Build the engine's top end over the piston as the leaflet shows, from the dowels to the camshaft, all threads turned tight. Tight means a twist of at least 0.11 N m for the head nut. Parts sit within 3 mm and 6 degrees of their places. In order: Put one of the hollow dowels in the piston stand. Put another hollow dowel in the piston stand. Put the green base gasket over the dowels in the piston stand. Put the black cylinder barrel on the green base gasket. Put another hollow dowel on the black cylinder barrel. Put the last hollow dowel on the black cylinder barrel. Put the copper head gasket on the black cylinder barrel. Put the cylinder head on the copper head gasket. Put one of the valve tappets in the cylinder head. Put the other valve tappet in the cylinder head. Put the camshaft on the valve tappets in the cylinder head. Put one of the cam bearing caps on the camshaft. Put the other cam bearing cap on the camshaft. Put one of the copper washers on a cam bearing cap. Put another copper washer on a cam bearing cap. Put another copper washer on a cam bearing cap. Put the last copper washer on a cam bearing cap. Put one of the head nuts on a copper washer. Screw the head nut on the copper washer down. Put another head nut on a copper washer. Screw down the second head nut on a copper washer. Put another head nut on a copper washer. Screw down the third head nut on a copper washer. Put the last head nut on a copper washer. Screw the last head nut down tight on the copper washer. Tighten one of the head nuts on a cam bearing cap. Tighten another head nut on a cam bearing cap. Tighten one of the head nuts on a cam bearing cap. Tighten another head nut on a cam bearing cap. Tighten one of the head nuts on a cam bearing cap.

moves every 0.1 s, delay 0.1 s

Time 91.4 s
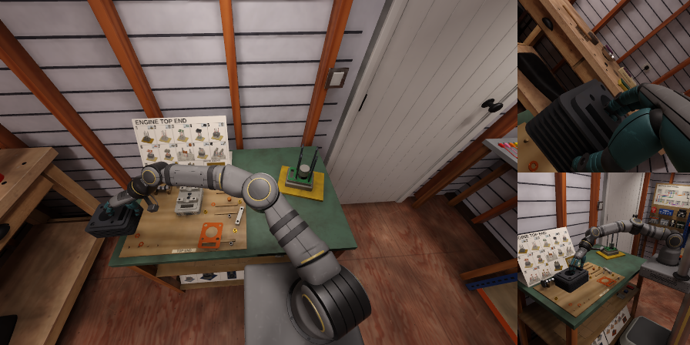C550 R383642325470595494408469476051t515506605i517569605m504569605e497600316

Rt501536492 B502552499
B502542500
B502530500
B501516500
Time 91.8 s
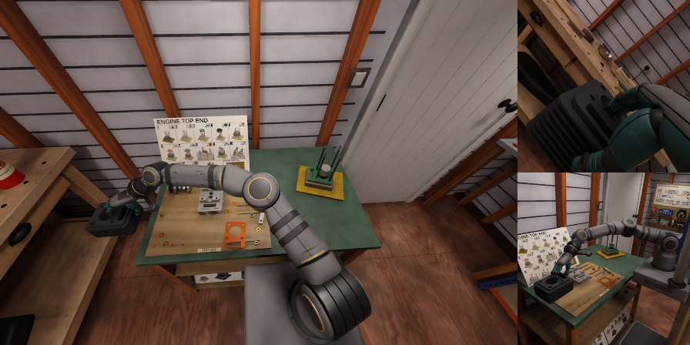C549 R389639328470595495408469476051t515506605i517569605m504569605e504597319

hold
hold
Rt501535492
hold
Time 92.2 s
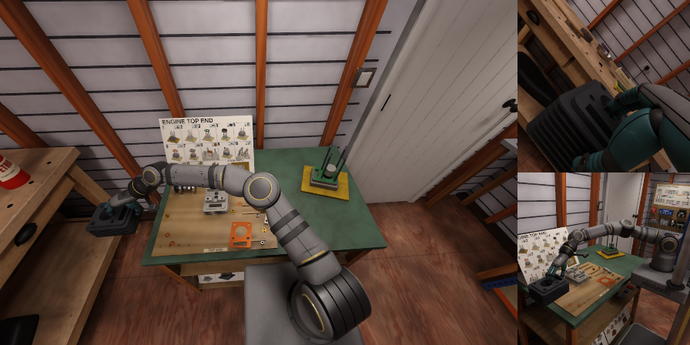C550 R389641324470595494408469475051t514506605i517569605m504570605e502599316

hold
hold
hold
R511492503500505501500
